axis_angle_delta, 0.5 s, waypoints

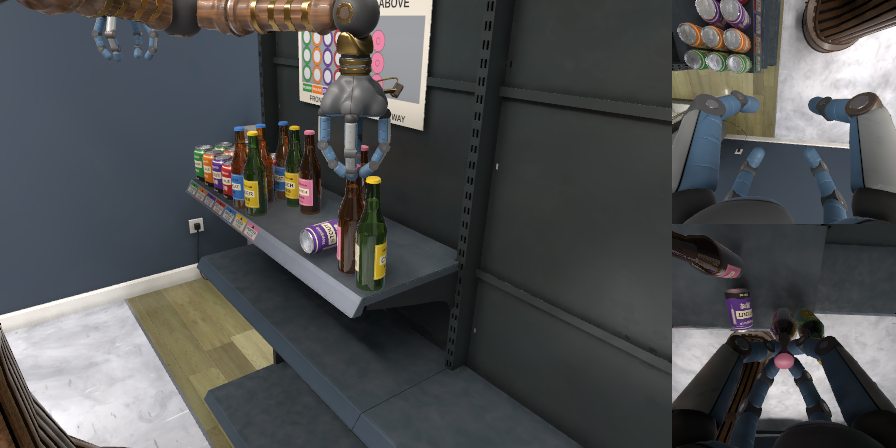R 631 -340 230, 0 0 -100, -68 -74 0, 19, tips 0 -19 178, 20 0 178, 0 19 179, -19 0 178. L 440 522 403, 0 0 -100, -63 -78 0, 100, tips 0 60 179, 59 0 179, 0 -60 179, -59 0 179. Base. Camera 62 -1096 502, 53 76 -38, 82 -57 1

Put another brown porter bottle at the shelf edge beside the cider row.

right position: -3.3 2.3 3.0; rotation: -0.01 0.02 1.00 6.6; gripper: 0.4; thumb: 0.0 2.7 -1.9; index: -3.9 0.0 -2.9; middle: 0.0 -4.1 -3.1; ring: 3.9 0.0 -3.0
left position: -0.1 0.0 0.0; rotation: -0.32 -0.94 0.15 0.2; gripper: 10.0; thumb: 0.0 -0.1 0.0; index: 0.0 0.0 0.0; middle: 0.0 0.0 0.0; ring: 0.0 0.0 0.0
base: 0.0 0.0 0.0
